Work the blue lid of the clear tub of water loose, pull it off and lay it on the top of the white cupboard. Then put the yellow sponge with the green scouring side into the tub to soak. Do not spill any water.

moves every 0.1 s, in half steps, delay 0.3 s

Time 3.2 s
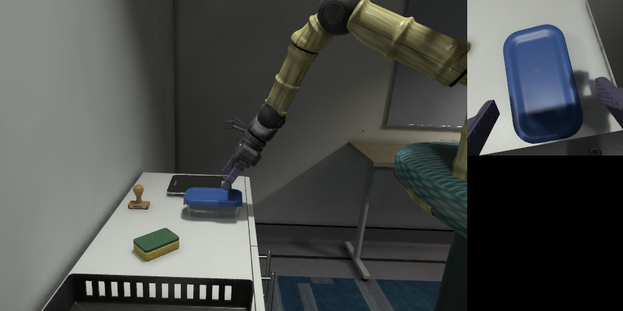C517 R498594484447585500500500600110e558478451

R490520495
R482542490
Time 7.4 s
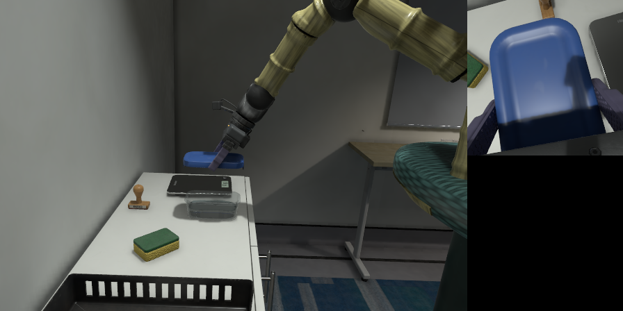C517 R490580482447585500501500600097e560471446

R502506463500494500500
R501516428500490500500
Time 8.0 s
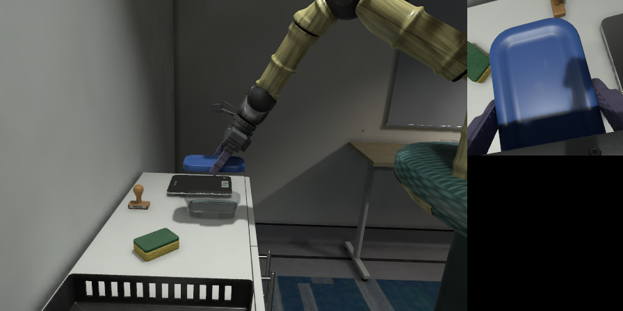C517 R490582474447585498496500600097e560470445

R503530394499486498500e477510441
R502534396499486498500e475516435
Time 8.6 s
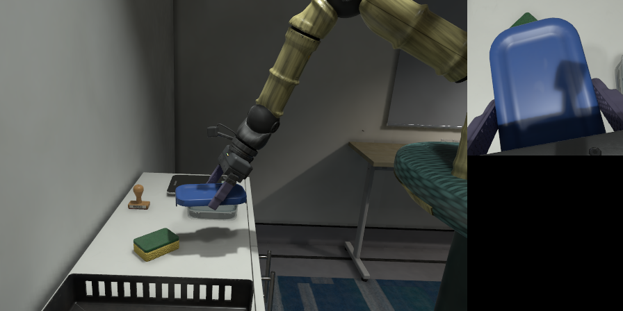C517 R490590440448585489480500598097e554472429

R501578464500494500500
R500574481
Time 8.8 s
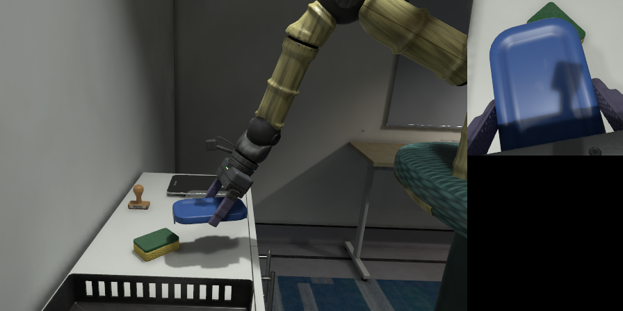C517 R490598428449585486475500597097e549479419

R500562493
R501546497
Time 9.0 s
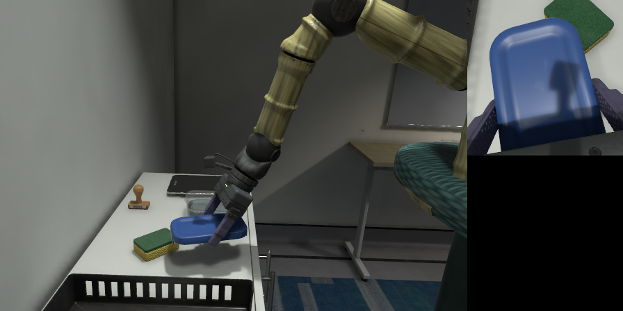C517 R490606422450585485472500596097e546486415

R502526499
hold
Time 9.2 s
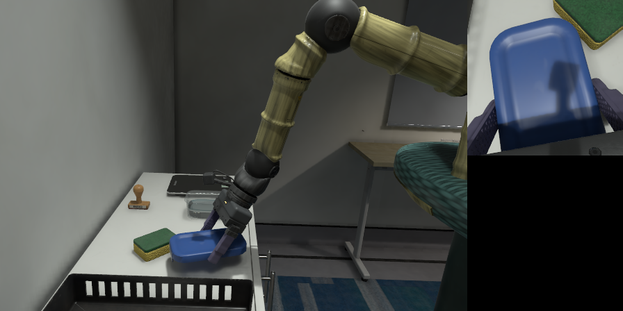C517 R490613421450585485471500596097e544490414

hold
hold
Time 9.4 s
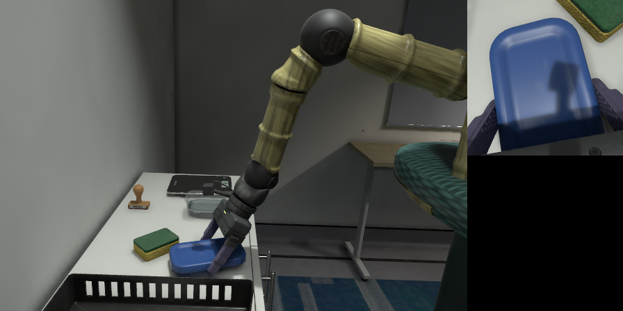C517 R490618421450585485471500596097e543495413

R500500500
hold
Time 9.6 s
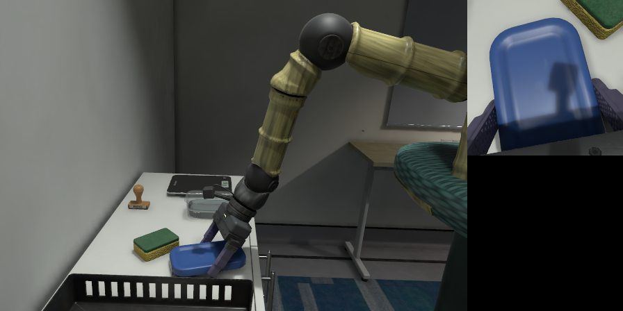C517 R490619421450585485471500596097e543496413

hold
hold
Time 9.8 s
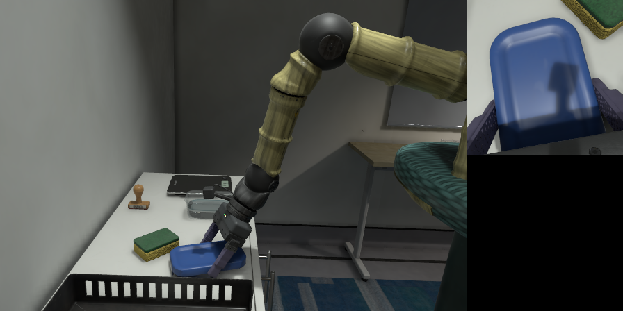C517 R490619421449585485471500596097e543496413

hold
hold
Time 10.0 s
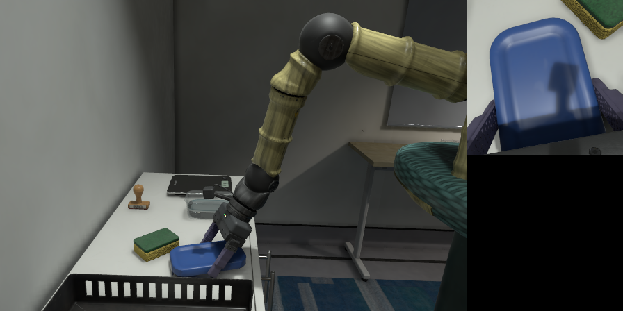C517 R490619421449585485471500596097e543496413

hold
hold
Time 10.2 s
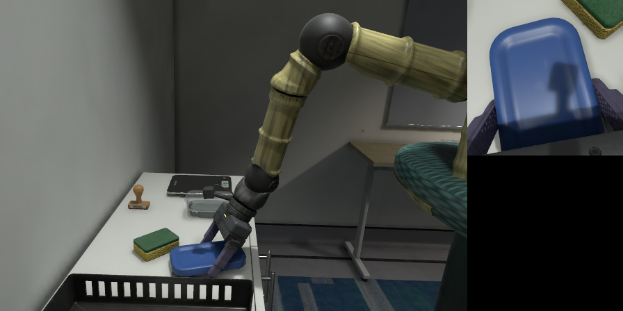C517 R490619421449585485471500596097e543496413

R500500500500500500513
hold
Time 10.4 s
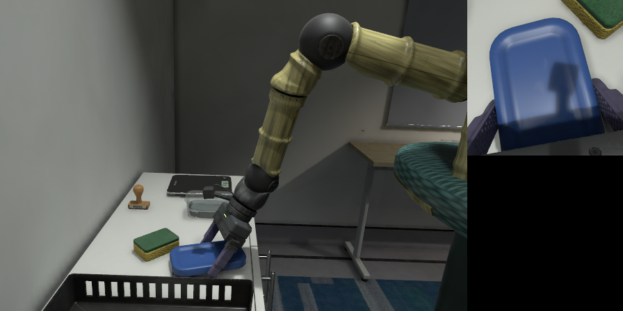C517 R490619421450585485471500596097e543496413

hold
hold
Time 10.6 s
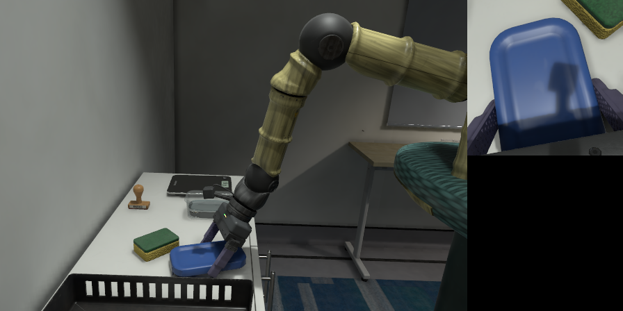C517 R490619421450585485471500596097e543496413

hold
R503484501
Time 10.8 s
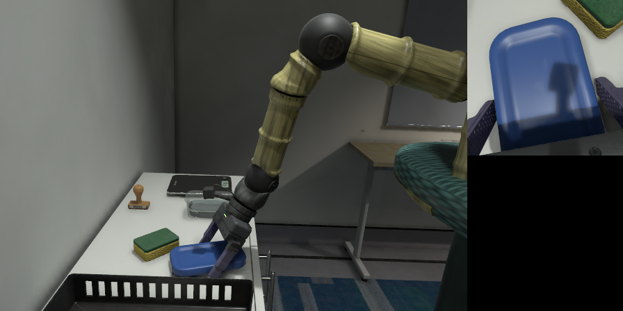C517 R490619421450585485471500596110e543496413

R508462502
R512434504500502500500
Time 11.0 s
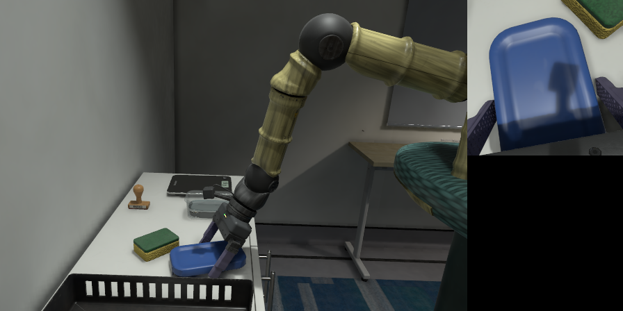C517 R490619421450585485471500596110e543496413

R512410504500504500500
R502410503500514493500
